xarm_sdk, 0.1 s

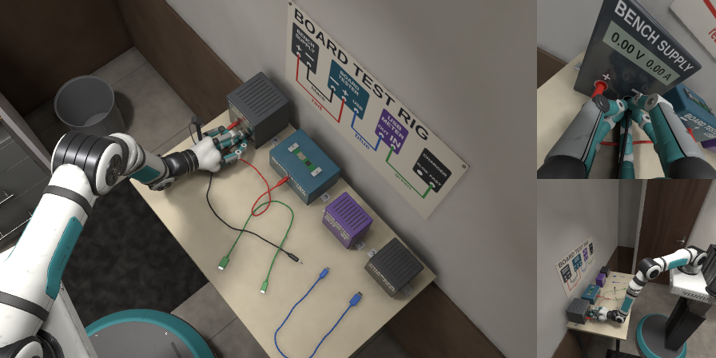R 667 346 39, 95 3 -31, -7 -95 -30, 4, tips 0 -10 144, 13 -4 145, 6 10 145, -6 7 145, -9 -3 145. Base. Camera 384 -273 1369, 20 33 -92, 85 -53 -1
arm.set_servo_cartesian([667.0, 345.6, 39.0, -135.9, -64.7, -45.4])
arm.set_gripper_position(23)
arm.move_thumb(0.0, -10.0, 144.3)
arm.move_index(13.3, -3.6, 144.9)
arm.move_middle(5.6, 10.0, 145.3)
arm.move_ring(-5.8, 6.8, 144.6)
arm.move_little(-9.0, -3.3, 145.0)
base.move(0.0, 0.0, 0.0)

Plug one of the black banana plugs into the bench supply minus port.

arm.set_servo_cartesian([667.5, 345.1, 40.2, -138.2, -64.5, -42.8])
arm.set_gripper_position(20)
arm.move_thumb(0.0, -17.0, 145.3)
arm.move_index(15.3, -4.6, 143.9)
arm.move_middle(8.6, 12.0, 144.3)
arm.move_ring(-8.8, 11.8, 144.6)
arm.move_little(-14.0, -4.3, 144.0)
base.move(-0.4, 0.0, 0.0)
